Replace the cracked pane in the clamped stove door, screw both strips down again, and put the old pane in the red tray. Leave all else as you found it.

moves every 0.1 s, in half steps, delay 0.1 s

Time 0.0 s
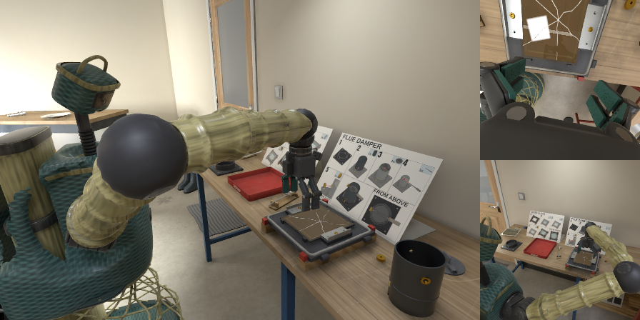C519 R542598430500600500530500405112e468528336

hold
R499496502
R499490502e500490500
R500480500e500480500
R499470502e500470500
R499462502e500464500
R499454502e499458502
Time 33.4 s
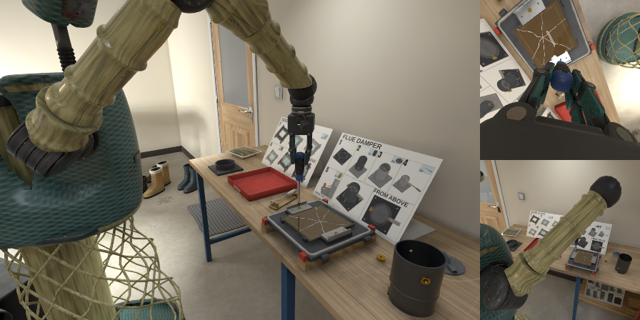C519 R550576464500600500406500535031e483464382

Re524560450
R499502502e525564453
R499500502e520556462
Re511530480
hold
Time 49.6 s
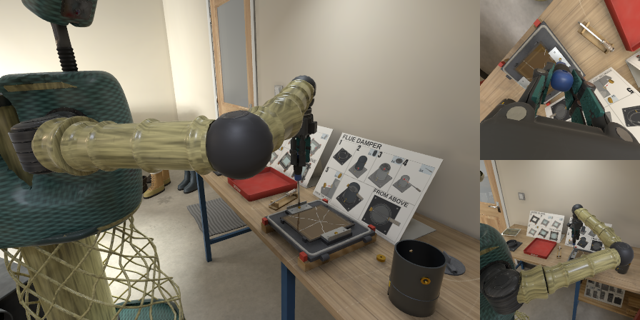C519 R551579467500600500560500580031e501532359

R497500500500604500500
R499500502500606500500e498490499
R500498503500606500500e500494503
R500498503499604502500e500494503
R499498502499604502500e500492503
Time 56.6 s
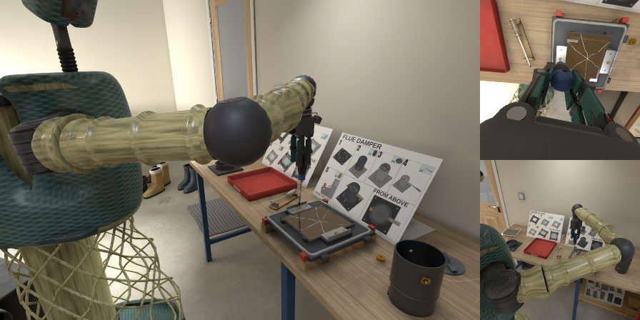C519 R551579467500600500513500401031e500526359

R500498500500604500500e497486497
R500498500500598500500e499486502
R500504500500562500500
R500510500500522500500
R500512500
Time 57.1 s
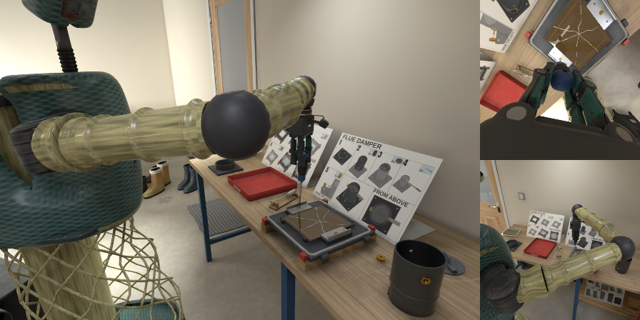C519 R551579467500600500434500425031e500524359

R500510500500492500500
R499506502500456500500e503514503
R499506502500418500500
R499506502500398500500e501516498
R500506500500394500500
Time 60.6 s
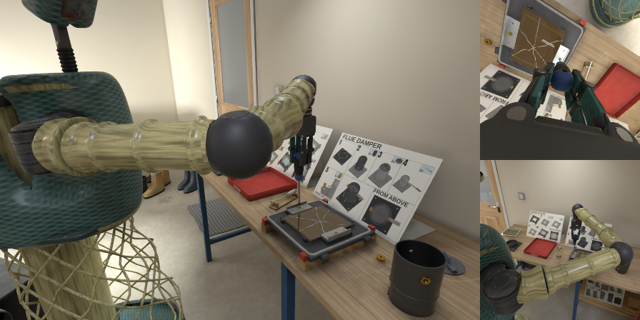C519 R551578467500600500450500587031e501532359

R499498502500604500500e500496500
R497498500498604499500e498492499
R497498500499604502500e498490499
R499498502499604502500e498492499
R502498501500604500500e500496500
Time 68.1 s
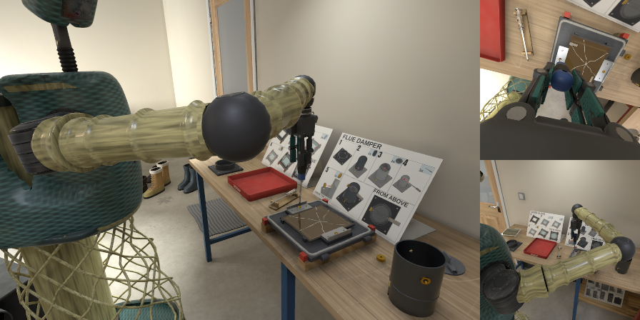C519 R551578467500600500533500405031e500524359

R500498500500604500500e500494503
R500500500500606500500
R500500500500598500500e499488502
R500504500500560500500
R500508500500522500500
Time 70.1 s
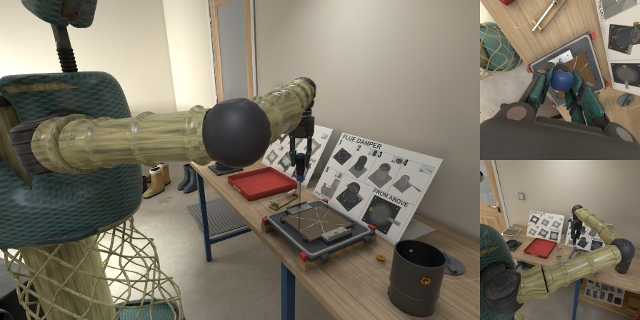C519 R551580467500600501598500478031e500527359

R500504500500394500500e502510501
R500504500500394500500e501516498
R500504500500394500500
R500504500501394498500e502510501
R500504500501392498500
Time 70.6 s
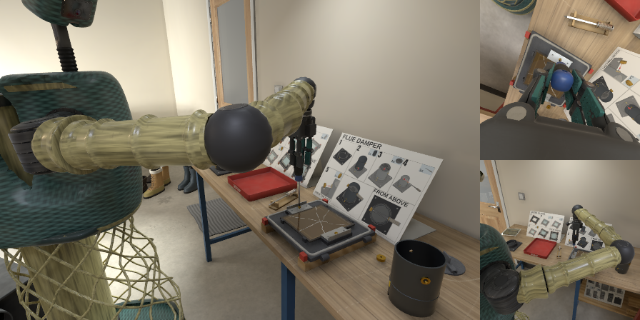C519 R551580467499600500573500568031e500529359

R502504501501392498500e502512501
R502504501500394500500
R500504500501394498500e502512501
R500504500501394498500
R500504500501394498500e502512501
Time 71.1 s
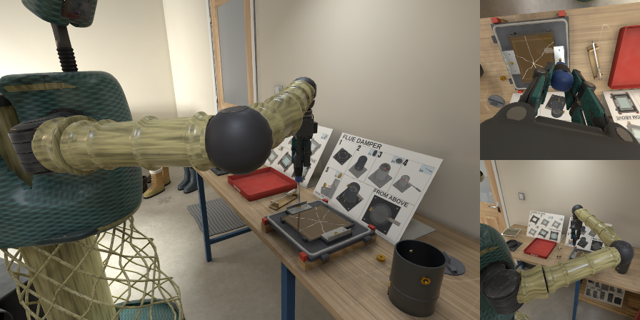C519 R551580467500600500483500599031e501531359

R502504501500402500500
R500504503500438500500
R499504502500476500500
hold
hold
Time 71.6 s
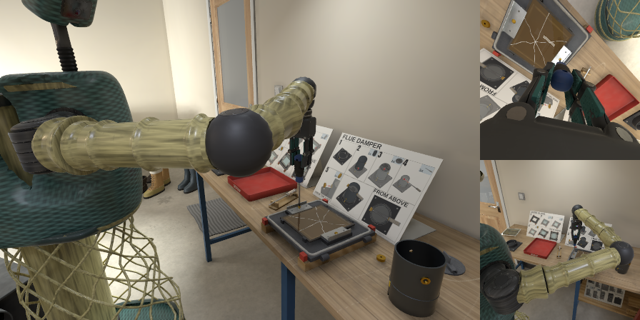C519 R551580467500600500426500567031e501531359

R502494501500500500500e500504500
R502486501500508500500e500502500
R499486502500544500500e498492499
R497494500500582500500e498488499
R498500499500600500500e500496500
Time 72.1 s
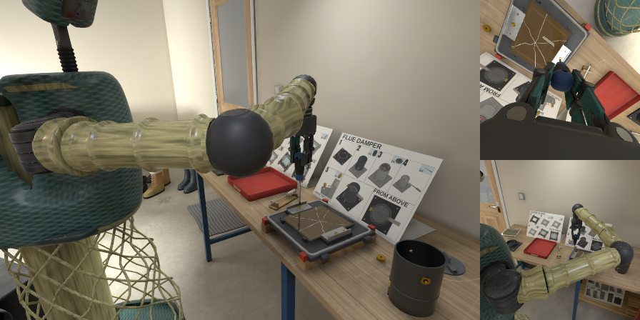C519 R551578467500600500435500576031e501531359

R500498500500604500500e500496500
R499500502500604500500
R499498502500604500500e498490499
R499498502499604502500e500494503
R500500500499604502500e500494503
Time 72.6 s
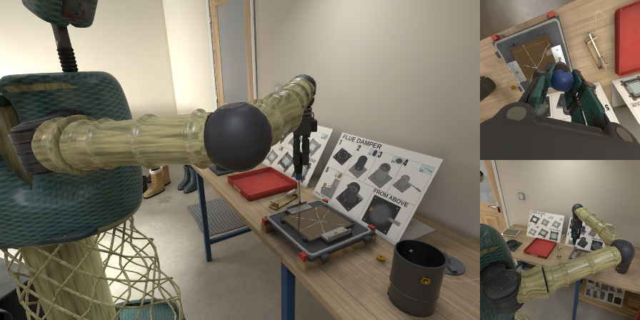C519 R551578467500600501526499597031e500529359

R500500500500604500500e500496500
R499498502500604500500
R499498502500604500500e500492503
R499498502500604500500
R500500500499604502500e500494503
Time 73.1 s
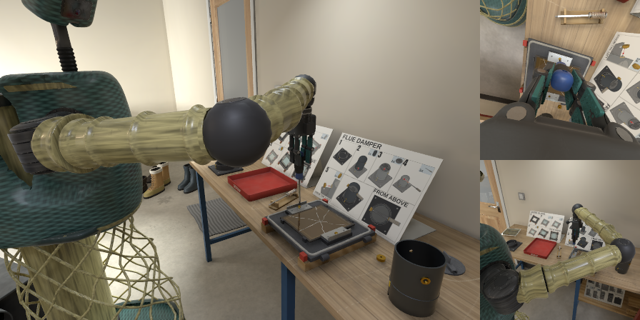C519 R551578467500600500595500533031e500527359

R500498500499604502500e500492503
R499500502500604500500e500492503
R499498502500606500500e498492499
R500498500500606500500
R500500500500604500500e499486502
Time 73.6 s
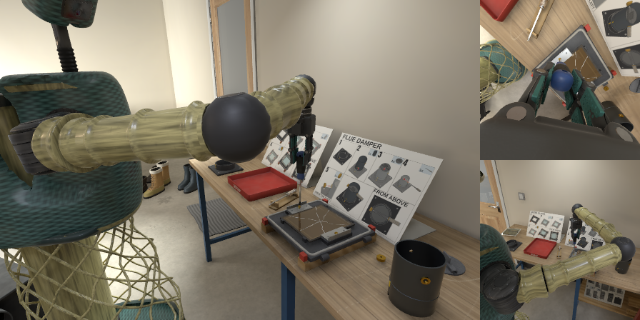C519 R551578467500600500579500439031e500525359

R499498502500604500500e500492503
R499500502500604500500e500494503
R502498501500604500500e499490502
R500500500499604502500e499488502
R500498500499604502500e499486502
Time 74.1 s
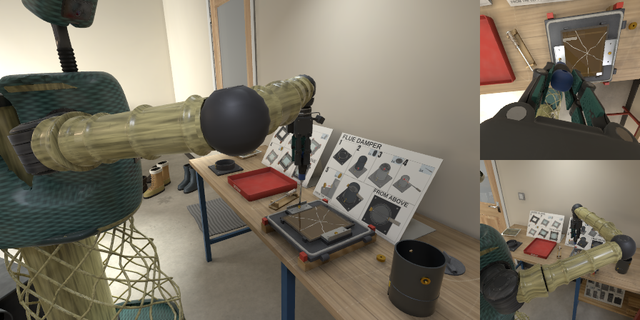C519 R551578467500600500494500400031e500522359

R500500500500598500500e499488502
R500504500500562500500
R500510500
R500512500
R499512502500492500500
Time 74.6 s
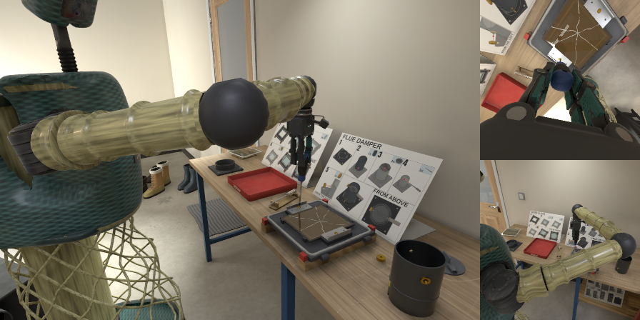C519 R551579467500600500433500425031e499519360

R499506502500456500500e501512498
R499506502500418500500e503518500
R500506500500400500500e503518500
R500506500500394500500
R498506499500394500500e501514498
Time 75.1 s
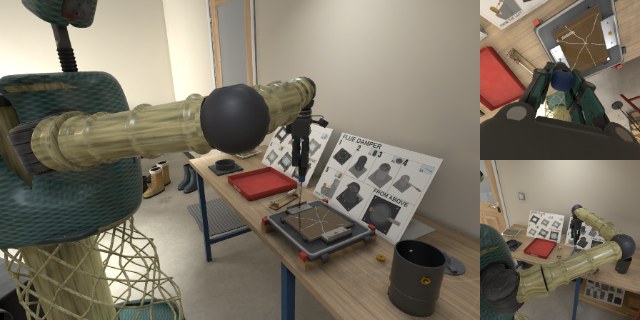C519 R551580467500600500478500403031e500522359

R500506500500394500500e503520500
R500506500500394500500
R500506500500394500500e501512498
R500506500500394500500e501516498
R500506500500394500500e501514498
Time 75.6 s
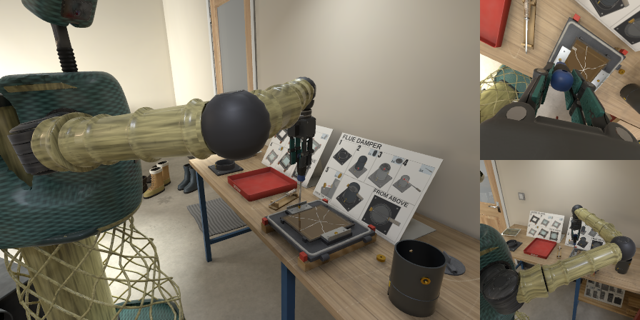C519 R551580467500600500569500427031e500524359

R500506500500394500500e501514498
R498506499500392500500
R500506500500392500500e500510497
R500506500498394499500e501518498
R500506500498394499500
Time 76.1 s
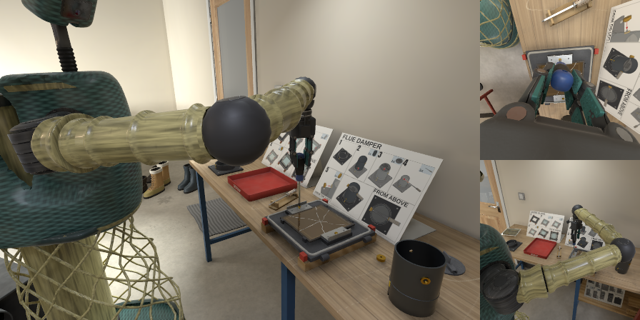C519 R551580467500600501599500517031e500527359

R501506498500394500500e502510501
R501506498500394500500
R500506500500394500500e502512501
R500506500501394498500
R502506501501394498500e502512501
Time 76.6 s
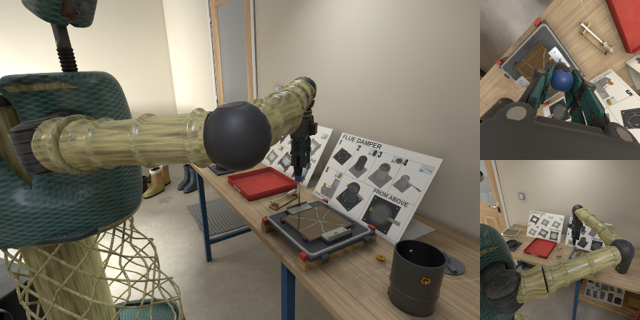C519 R551580467500600500541500591031e500529359

R502506501500394500500e502512501
R502506501498394499500e502512501
R500506500501394498500
R500504500501400498500e500508497
R502504501500436500500
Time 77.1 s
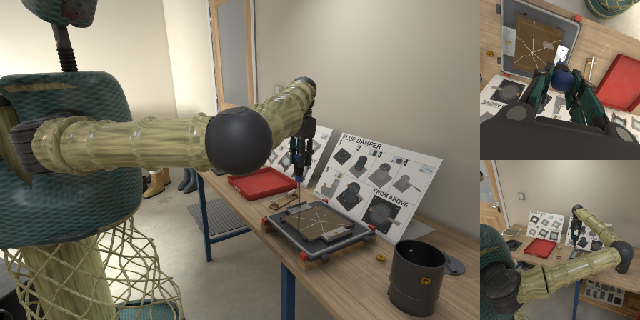C519 R551580467500600500447500585031e501531359

hold
hold
hold
R500484500
R501468498501504498500
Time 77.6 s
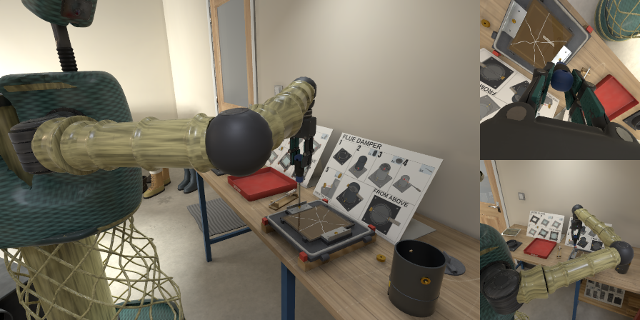C519 R551580467500600500426500567031e501531359

R502466494500526500500e497488495
R502480488500552500500e497492495
R507494482500570500500e494496488
R509500479500582500500e494496488
R510500478499586502500e494496488
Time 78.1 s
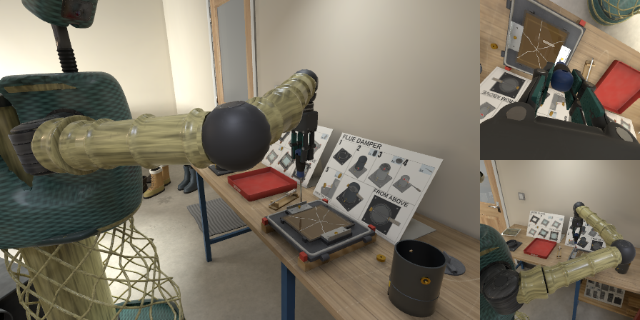C519 R552574464500600500453500588031e500528357

R509500479499586502500e493492487
R509498479498588499500e493490487
R509500476498588499500e493492487
R510498478500586500500e494498488
R509498479500586500500e493494487
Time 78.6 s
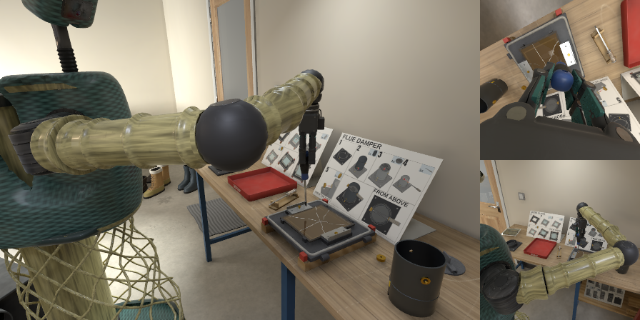C519 R555574458500600500532500595031e498526354

R509500479500588500500e493492487
R509500479500588500500e493494487
R509500479500588500500e493496487
R509500479500588500500e491494485
R509500476499586502500e491494485
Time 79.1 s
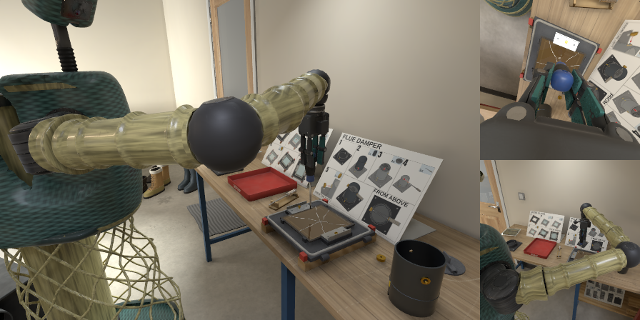C519 R558574452500600500591500541031e496525350

R509498476499586502500e491494485
R509498479500588500500e495496491
R509498479500588500500e493494489
R509500479500588500500e493492489
R509500479500588500500e493492489
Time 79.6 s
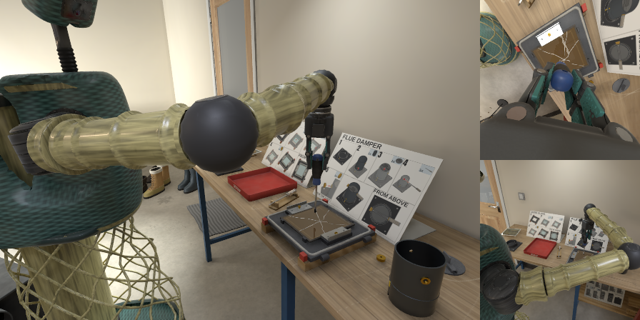C519 R560575446500600500592500461031e494524346

R509500479500586500500e493494489
R509500479500586500500e493494489
R510498478499588502500e492492488
R509498476499588502500e492492488
R509498479498586499500e492494488
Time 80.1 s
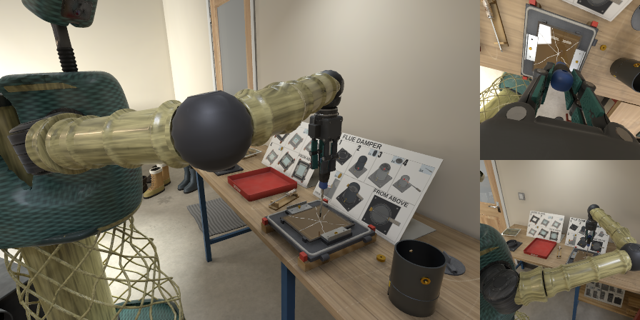C519 R563575439500600500534500406031e492522343

R509498479498586499500e492496488
R509500479500588500500e492494488
R509500479500588500500e493490492
R509500479500588500500e493492492
R509498479500588500500e493492492
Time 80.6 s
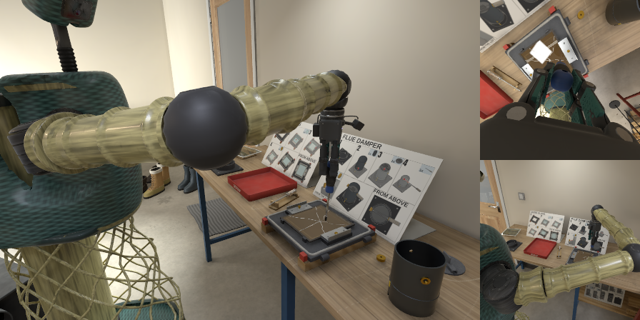C519 R565575433500600500454500411031e490520341

R509498479500588500500e493492492
R508498478500586500500e495492493
R508500478500586500500e492496488
R509500479500586500500e495494493
R509500479500584500500e495496493
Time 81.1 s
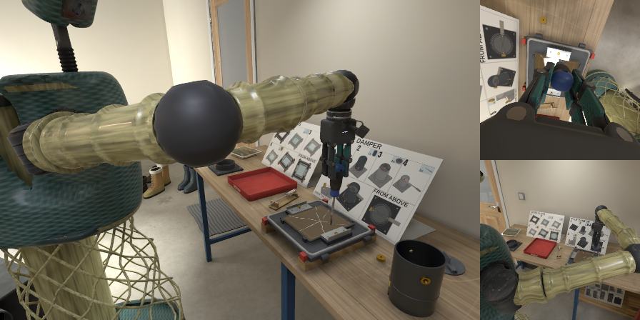C519 R568575427500600500404500473031e488518338

R508498481500578500500e495494493
R505498484500562500500e495496493
R503498490500542500500
R503498497498522499500
R502498501
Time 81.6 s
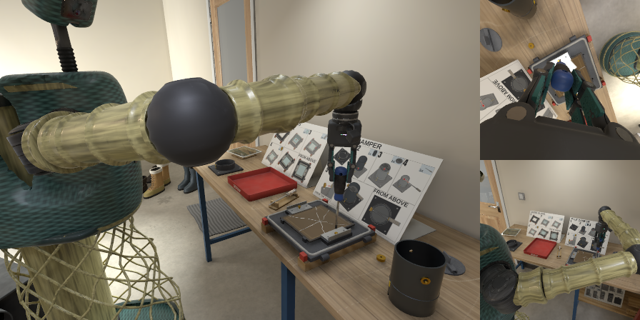C519 R569575422500600500407500535031e486517336

hold
R499500502500500500500
R499502502
R501512508
R503522518
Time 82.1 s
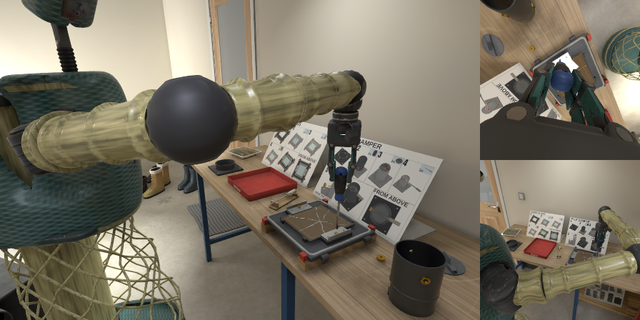C519 R570575422500600500408500539031e486517337

R503524518
R502520510
R499514502
R498510499e501512498
R499508502
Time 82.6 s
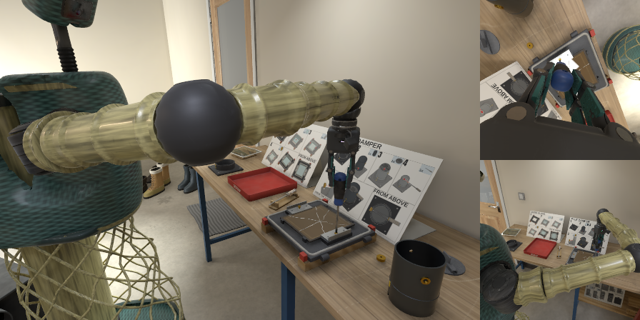C519 R570581425501600500408501539031e488518339

hold
hold
R500508500502500501500
R500508500502494501500
R500508500502458501500
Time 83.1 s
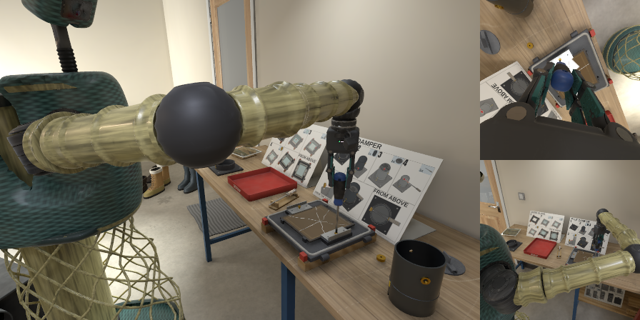C519 R570581425501600500408501539031e488519339

R499508502500418500500e503512500
R499508502500400500500e501518496
R500508500502398501500e503514500
R500508500502396501500e503514500
R499508502502396501500e503514500
